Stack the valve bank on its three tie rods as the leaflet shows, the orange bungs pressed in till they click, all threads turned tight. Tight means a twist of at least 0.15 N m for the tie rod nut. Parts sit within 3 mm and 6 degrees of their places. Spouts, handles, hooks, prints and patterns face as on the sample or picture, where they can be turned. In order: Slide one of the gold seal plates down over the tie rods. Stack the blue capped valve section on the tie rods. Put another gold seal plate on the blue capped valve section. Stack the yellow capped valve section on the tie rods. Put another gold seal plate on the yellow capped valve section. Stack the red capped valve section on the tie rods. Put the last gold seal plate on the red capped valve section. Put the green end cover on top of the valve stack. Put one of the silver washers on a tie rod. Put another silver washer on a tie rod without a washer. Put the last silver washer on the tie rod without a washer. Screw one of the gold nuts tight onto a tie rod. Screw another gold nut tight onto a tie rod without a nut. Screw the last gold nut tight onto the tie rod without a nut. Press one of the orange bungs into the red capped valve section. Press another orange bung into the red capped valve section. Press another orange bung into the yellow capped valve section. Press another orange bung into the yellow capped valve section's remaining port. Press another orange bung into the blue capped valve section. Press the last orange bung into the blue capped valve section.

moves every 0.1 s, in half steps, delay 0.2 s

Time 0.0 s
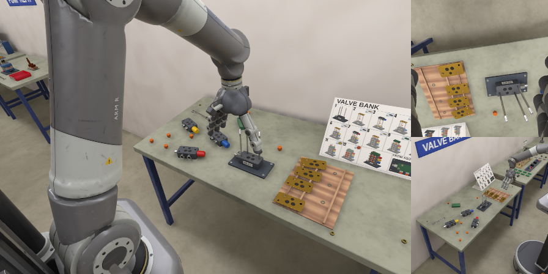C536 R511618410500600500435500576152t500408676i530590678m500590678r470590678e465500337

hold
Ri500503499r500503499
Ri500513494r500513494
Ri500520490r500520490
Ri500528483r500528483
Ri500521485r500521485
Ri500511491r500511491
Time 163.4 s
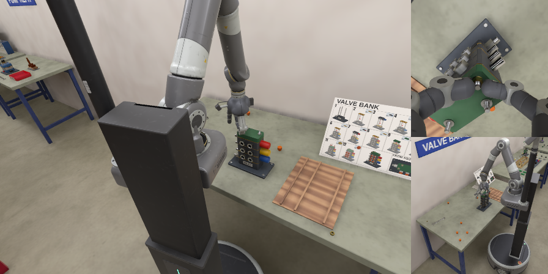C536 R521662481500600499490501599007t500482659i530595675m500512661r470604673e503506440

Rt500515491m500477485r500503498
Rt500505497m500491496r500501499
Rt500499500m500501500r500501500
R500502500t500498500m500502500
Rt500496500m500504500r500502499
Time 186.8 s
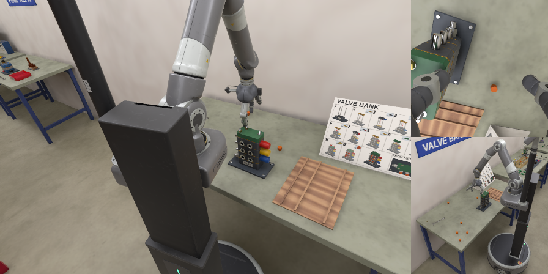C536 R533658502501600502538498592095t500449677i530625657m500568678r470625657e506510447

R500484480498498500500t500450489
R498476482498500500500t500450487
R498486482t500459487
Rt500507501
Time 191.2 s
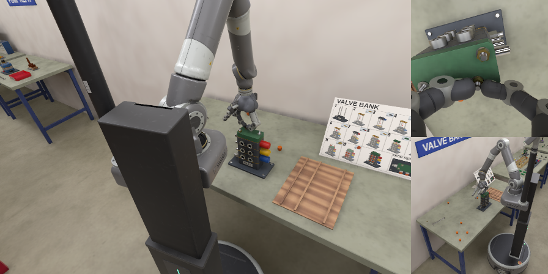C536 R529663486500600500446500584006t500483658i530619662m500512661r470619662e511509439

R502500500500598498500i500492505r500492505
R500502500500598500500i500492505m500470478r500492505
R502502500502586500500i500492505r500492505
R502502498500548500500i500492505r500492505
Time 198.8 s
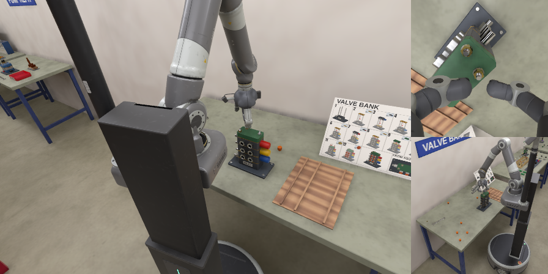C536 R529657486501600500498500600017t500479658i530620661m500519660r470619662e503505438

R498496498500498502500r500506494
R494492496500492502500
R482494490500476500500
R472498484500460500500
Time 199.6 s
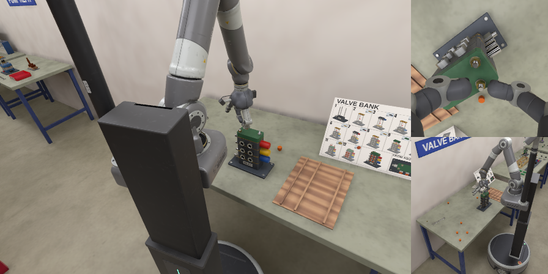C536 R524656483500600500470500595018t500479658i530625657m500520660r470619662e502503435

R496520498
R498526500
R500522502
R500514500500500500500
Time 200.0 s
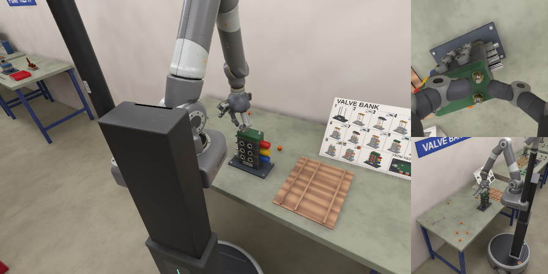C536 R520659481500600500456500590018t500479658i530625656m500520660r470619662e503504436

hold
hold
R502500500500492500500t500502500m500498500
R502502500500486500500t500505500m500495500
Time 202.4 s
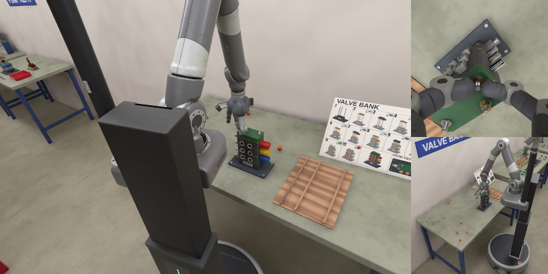C536 R521663481500600500484500599006t500483659i530599675m500512661r470604673e503506440

R500502500500506500500
R500502500500524500500
R502502500500542500500
R502502500500532500500
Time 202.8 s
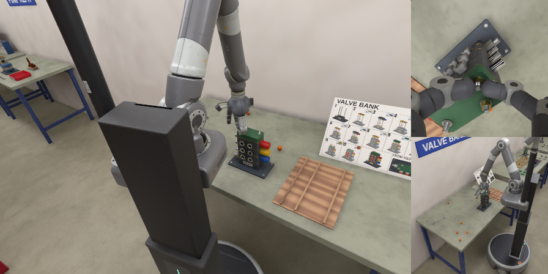C536 R521663481500600500487500599006t500483659i530595676m500512661r470601674e503506440

hold
hold
Rt500514491m500477485r500499500
R500502500500502500500t500505497m500491495
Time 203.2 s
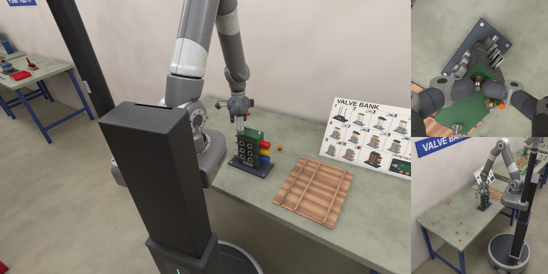C536 R521663481500600500505500600007t500483659i530595676m500513661r470600674e502505441

Rt500499500m500501500r500501500
Rt500498500m500502500
Rt500496500m500504500
Rt500495500m500505500r500499500
Rt500497500i500514492m500505500r500510494
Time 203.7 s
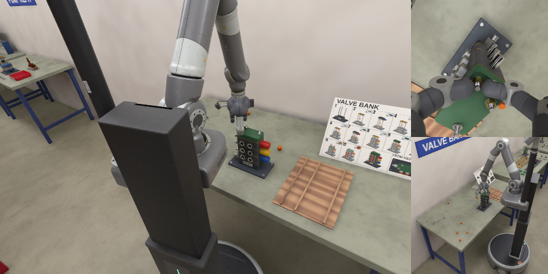C536 R521663481500600500505500600008t500482659i530595676m500513661r470601674e501506441

Rt500499499i500517491m500503499r500516489
Rt500501499i500520488r500517488
Ri500516489r500510492
Ri500512490
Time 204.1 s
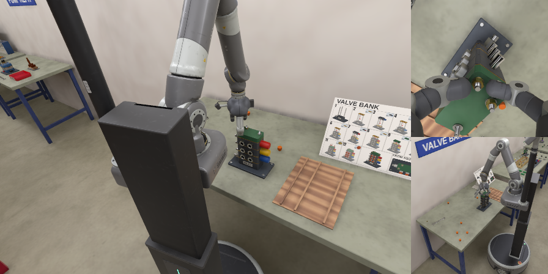C536 R521663481500600500505500600017t500478659i530606671m500518661r470610669e502506441

hold
R500498500i500504496r500505496
R500492500r500505496
R500484500i500502499r500505496
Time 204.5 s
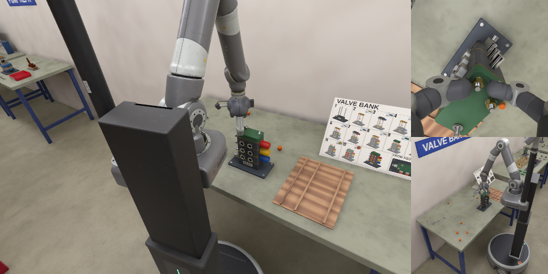C536 R521663481500600500505500600016t500479658i530622659m500519660r470617664e502506441

R500474500r500505495
R500470500
R500480500r500504496
R500494500r500503497
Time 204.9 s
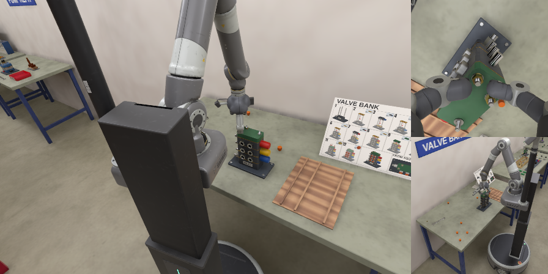C536 R521659481500600500505500600016t500479658i530625656m500519660r470621660e500504439

Rr500503497
hold
R500498500t500496500m500504500r500503497
R502486504t500494500m500506500r500503497
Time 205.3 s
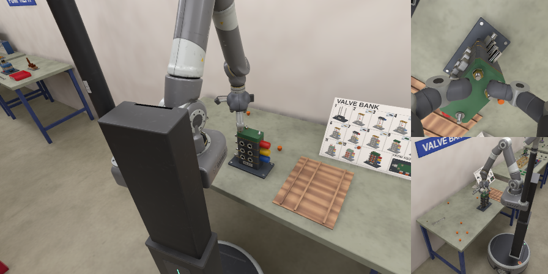C536 R521657481500600500505500600016t500479658i530625657m500519660r470619662e498503437

R506474508r500506494
R508466512
R508468514
R506480512
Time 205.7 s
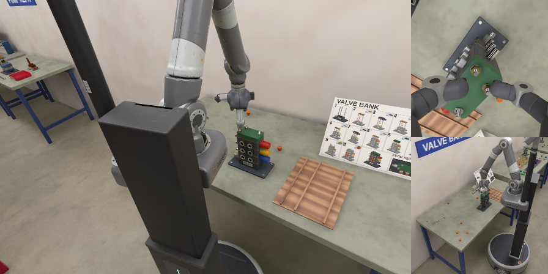C536 R522654482500600500505500600026t500474658i530625657m500523660r470617663e497502435

hold
R502500500
hold
hold
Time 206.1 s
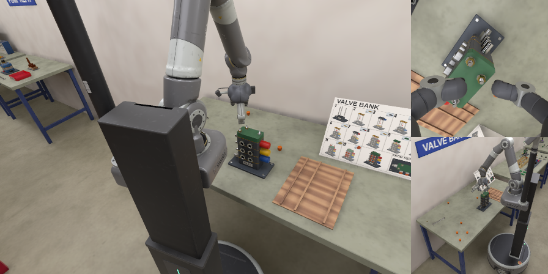C536 R523649485500600500505500600028t500473658i530625657m500524660r470619662e496501433

hold
B497500503
B489500512
B477499525
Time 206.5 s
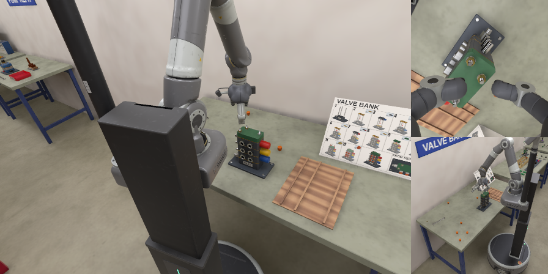C536 R523649484500600500505500600028t500473658i530625657m500524660r470619662e496501433

R496498496 B465499537
R494498496 B454498546
B447497556
B441497562
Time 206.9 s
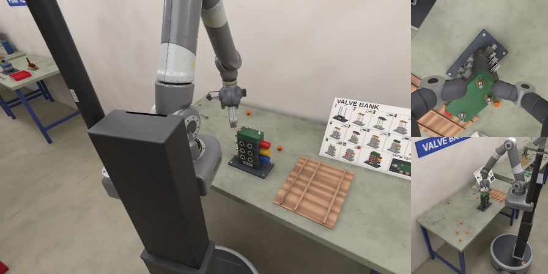C536 R510649478500600500497500600028t500473658i530625657m500524660r470619662e489501426

B438496564
R500498498 B437496566
B439496563
B442497558
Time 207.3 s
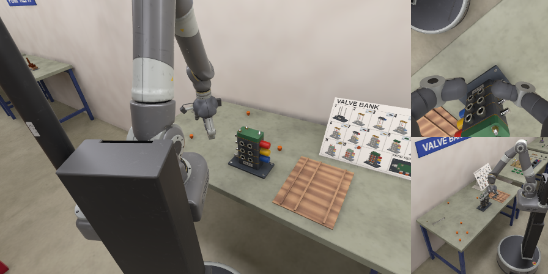C536 R483649460500600500477500597028t500473658i530625657m500524660r470619662e474501406

B449497552
B458498544
R502502504 B468499533
B479499521
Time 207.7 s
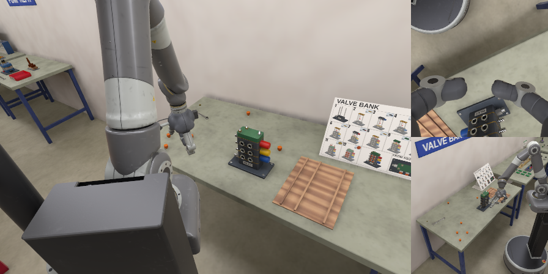C536 R462649438500600500460500592028t500473658i530625657m500524660r470619662e462501383

B491499510
R502500502 B503499505
B514500508
R500502504 B523500516
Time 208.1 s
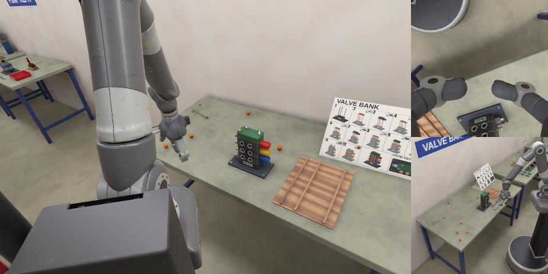C536 R457649431500600500456500590028t500473658i530625657m500524660r470619662e459501373

B532500522
B540501528
B548501533
B554502535
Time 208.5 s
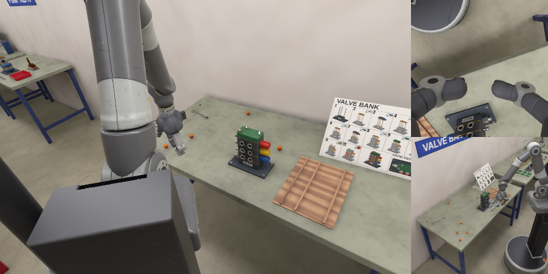C536 R452649443500600500452500588028t500473658i530625657m500524660r470619662e457501382

B559502538
R498500500 B563502540
B567503541
B568503543
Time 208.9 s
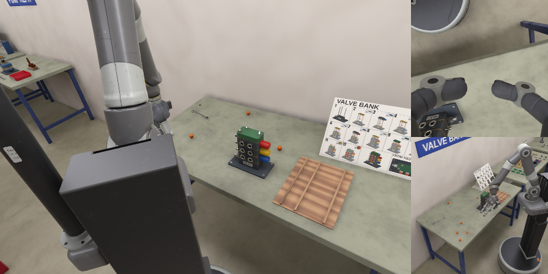C536 R435649466500600500442500582028t500473658i530625657m500524660r470619662e447501406

B567503541
B565503539
B562502537
B557502534
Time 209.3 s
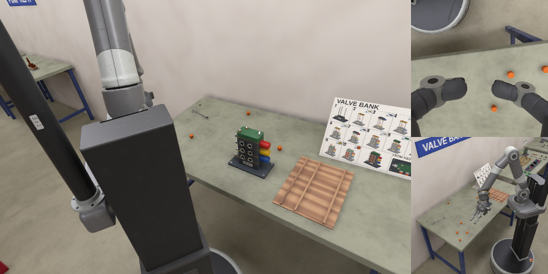C536 R412649492500600500432500574028t500473658i530625657m500524660r470619662e432501433

B551502532
B544502527
B536501521
B528501515
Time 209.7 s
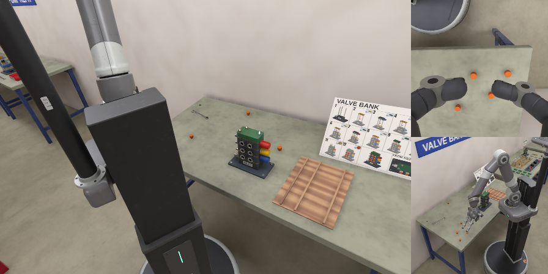C536 R390649511500600499425500566028t500473658i530625657m500524660r470619662e416501456

R504500500 B519501510
B509501504
R502498498 B502501498
B501501490
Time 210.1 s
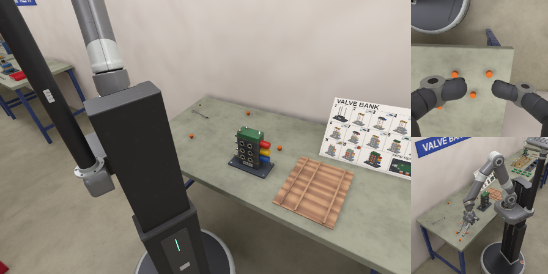C536 R381650519500600499422501563028t500473658i530625657m500524660r470619662e407501466

B503500481
B505500471
B507500463
R504500500 B509500455
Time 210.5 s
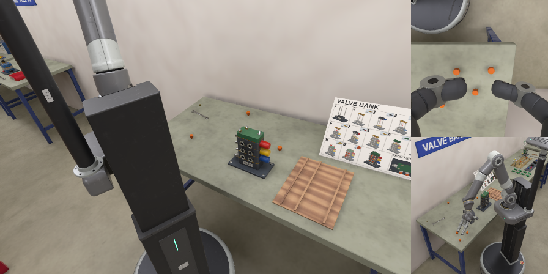C536 R384649521500600500425500566028t500473658i530625657m500524660r470619662e408501468

B510500447
B511500440
B513500434
B514500429
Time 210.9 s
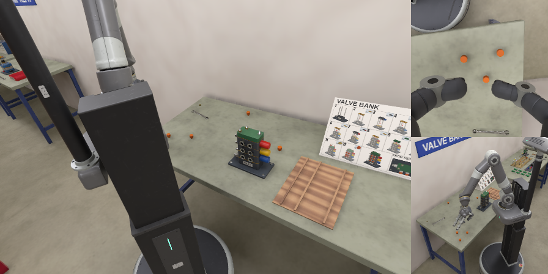C536 R399649530500600500435500576028t500473658i530625657m500524660r470619662e413501473

B514500425
B514499421
B515499418
B516499418
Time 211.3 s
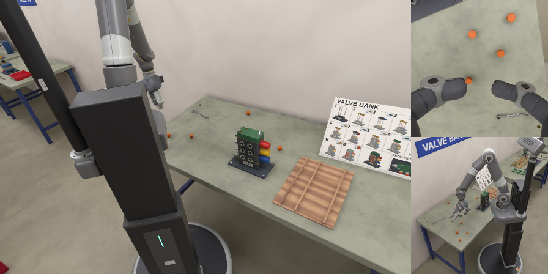C536 R421649538500600500453500588028t500473658i530625657m500524660r470619662e423501479

B516499418
B515499419
B515499421
B515499424
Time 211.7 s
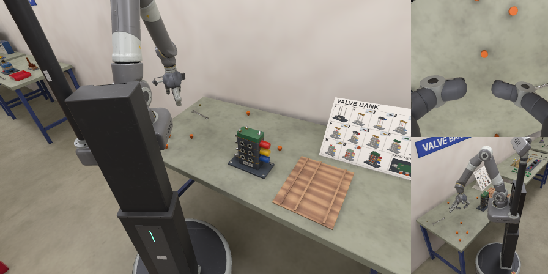C536 R448649542500600500476500597028t500473658i530625657m500524660r470619662e435501484

B514499428
B512499433
B511499440
B510500448
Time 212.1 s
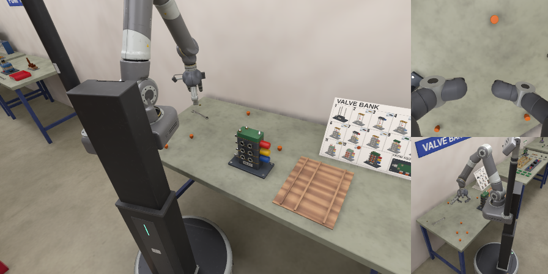C536 R472649539500600500498500600028t500473658i530625657m500524660r470619662e447501485

B509500456
B507500463
B506500471
B504500481
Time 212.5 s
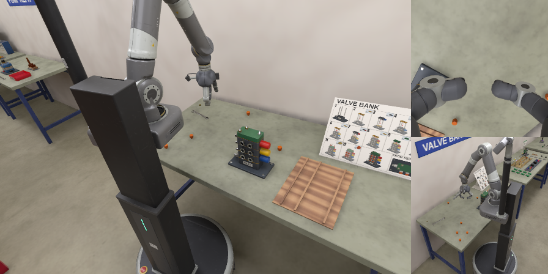C536 R488649534500600500514500599028t500473658i530625657m500524660r470619662e456501485

R498500502 B502500491
hold
hold
hold
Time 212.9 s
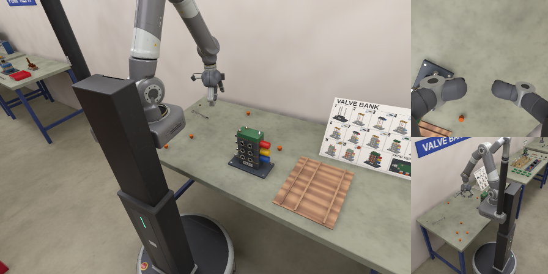C536 R494649532500600500519500598028t500473658i530625657m500524660r470619662e460501484

hold
R500504508 B500500500
R500510520500498500500
R493522550502492500500
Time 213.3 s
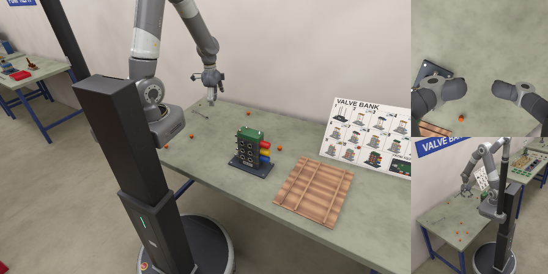C536 R493650532500600500519500598028t500473658i530625657m500524660r470619662e460501484

R485536582504486500500
R476544600504474498500
R472546607506462496500
R470546607510456494500
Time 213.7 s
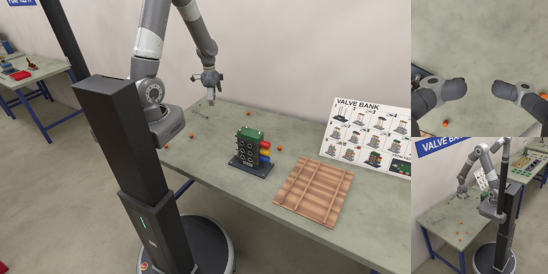C536 R491656545500600501510499599028t500473658i530625657m500524660r470619662e464505492

R470546607510456494500
R470546607510456494500
R468546607510454494500
R468548607510454494500
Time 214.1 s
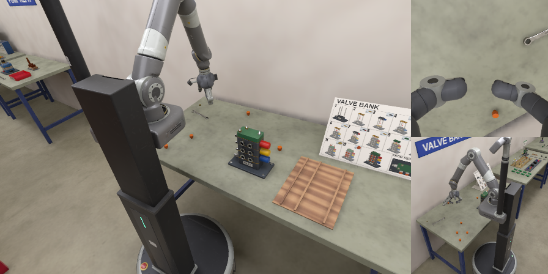C536 R485666569502600506478494597028t500473658i530625657m500524660r470619662e468515508

R470548607508456492500
R470548607508456490500
R470548605510454490500
R470548605510454490500
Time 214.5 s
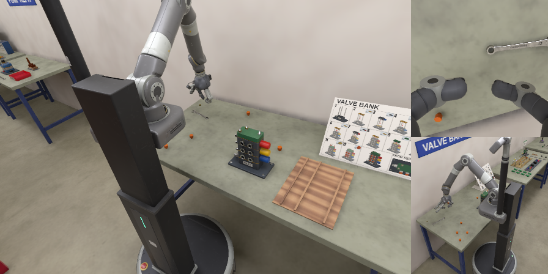C536 R478677593504599512446492584028t500473658i530625657m500524660r470619662e469528523

R470548605508456490500
R470550607508456488500
R470552605508456488500
R472550601508458488500
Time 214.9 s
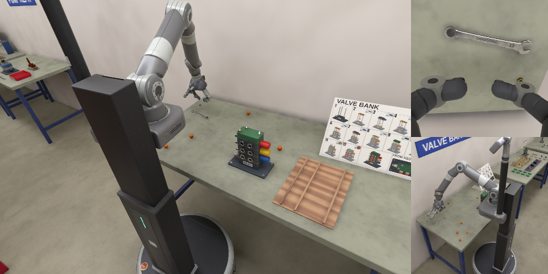C536 R471688616506598519420493560028t500473658i530625657m500524660r470619662e466544537

R476550594508464488500
R479548582506474492500
R481544570506484494500
R491534548504492496500
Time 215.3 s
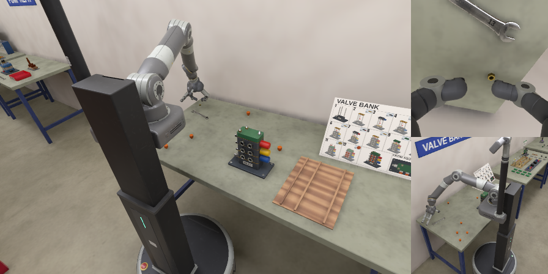C536 R465700638507597524406499534028t500473658i530625657m500524660r470619662e462564547

R496522526
R500510512
hold
hold
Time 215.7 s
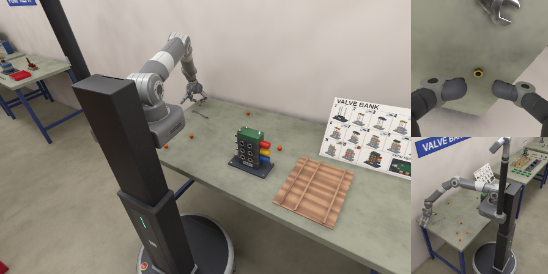C536 R463707647508596525404500529028t500473658i530625657m500524660r470619662e459578551

hold
hold
hold
R502500500
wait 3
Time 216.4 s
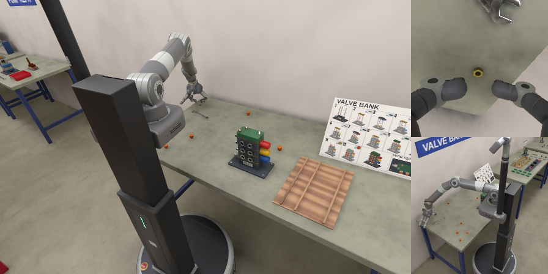C536 R463707647508596526404500529028t500473658i530625657m500524660r470619662e459579551

R502522506500506500500t500507500m500495500
R502542512502512500500
R502542510500512500500m500495500
R502526508500508500500m500495500
R502512504502504500500t500502500m500495500
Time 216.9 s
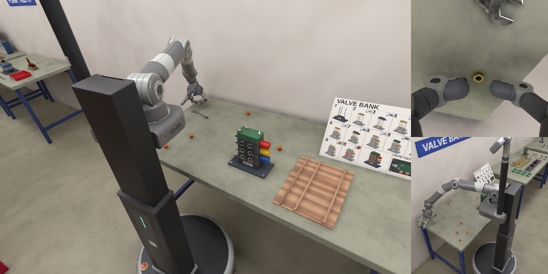C536 R463711648509596526406500533021t500477658i530625657m500521660r470619662e457584552

Rt500502500m500495500
R500500500t500503500m500495500
Rt500504500m500495500
Rt500504500m500495500
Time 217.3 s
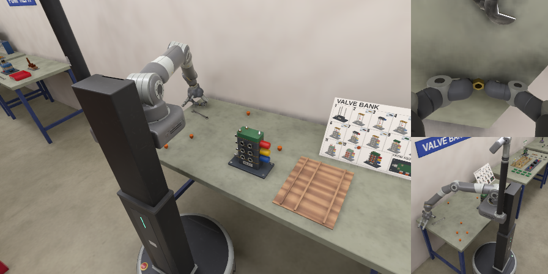C536 R464715650510596526407500537012t500481658i530625657m500516660r470619662e456589553

Rt500500499m500499499
Rt500501498i500498502m500496497r500504496
Ri500495504m500495496r500501499
Rt500503499i500493506m500495498r500499501
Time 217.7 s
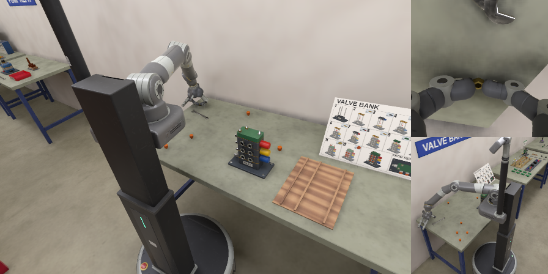C536 R464715650510596526407500537007t500483658i530625657m500513661r470619662e456589553

Ri500494505r500499501
Rt500503499i500492506m500496499r500498501
R500494498i500492506r500497502
R498486496i500492506m500495498r500496503
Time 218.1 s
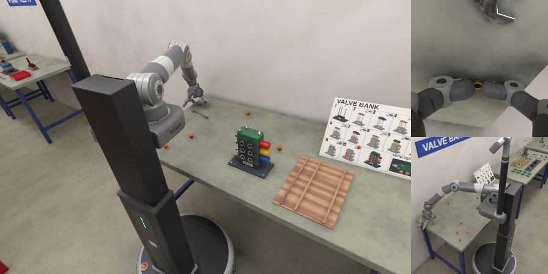C536 R464715650510596526407500537006t500482657i530619662m500512660r470616664e456589553

R498470492t500502499i500493505m500497498r500493504
R498458484500502502500i500497502r500496503
R503446470500508502500i500501499r500498501
R511440454500518504500r500498501
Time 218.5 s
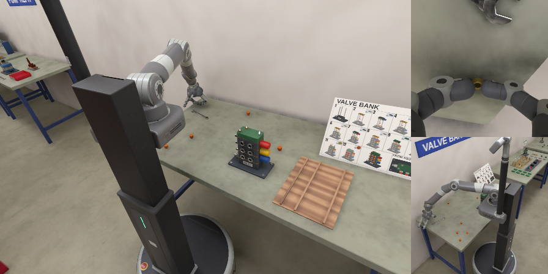C536 R463712649510596526407500537006t500482658i530609669m500512660r470612668e456584553

R519440438502532510500i500501499r500499500
R525444428504546514500t500503499i500498501m500496498r500498501
R531452425504560516500i500496502m500495498r500495503
R529458427504570520500t500504498i500494504m500494497r500493504
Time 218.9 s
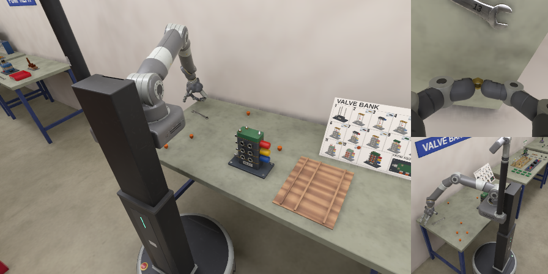C536 R465699639510596526413495550006t500482658i530610669m500512660r470608670e458565549

R527464432506574522500i500493504r500493504
R529468433506574522500t500505497i500493504m500493496r500494503
R529472433506574520500r500495502
R529472435506574520500i500496502m500492496r500496502
